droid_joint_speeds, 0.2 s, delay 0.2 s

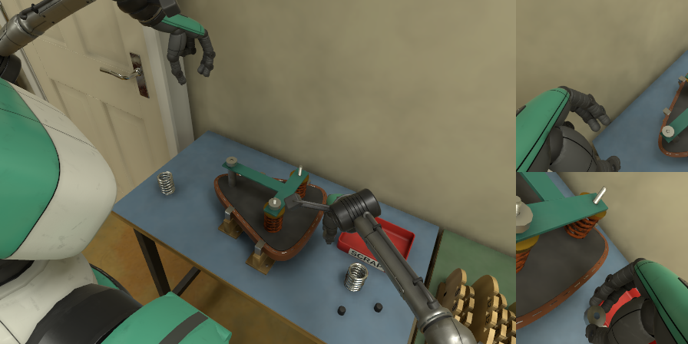R joints 104 72 -102 118 67 -52 36, 509 -227 911, 0 -1 -100, 94 33 -1, 19, tips 14 25 125, 24 59 126, 6 60 125, -10 43 56, -22 42 51. L joints 120 46 -74 103 85 -92 47, 502 122 1196, 1 0 -100, -98 20 0, 40, tips 15 -20 124, 24 -74 125, 6 -75 125, -10 -40 66, -22 -39 59. Torso joints 226. Base. Camera 36 -315 1514, 63 37 -69, 53 -85 2

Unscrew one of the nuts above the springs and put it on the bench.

[-0.28, -0.03, -0.09, -0.13, -0.22, 0.33, -0.03, 0.95, 0.000, 0.000, 0.000, 0.000, 0.000, 0.000, 0.000, 0.000, 0.000, 0.000, 0.000, 0.000, 0.000, 0.000, 0.000, 0.00, 0.00, 0.00, 0.01, 0.00, 0.00, 0.00, 0.58, 0.000, 0.000, 0.000, 0.000, 0.000, 0.000, 0.000, 0.000, 0.000, 0.000, 0.000, 0.000, 0.000, 0.000, 0.000, 0.000, 0.000, 0.000, 0.00]
